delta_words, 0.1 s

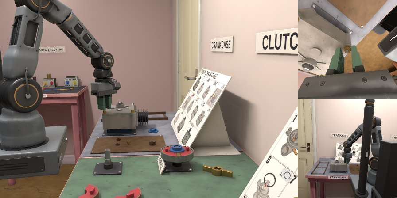R -189 232 1159, 0 100 0, -65 0 -76, 20. Base. Camera 354, 0 17 98, 100 2 0

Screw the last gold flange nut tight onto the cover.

R right 8 up 18 near 9 ccw 7 open 5 B500500500
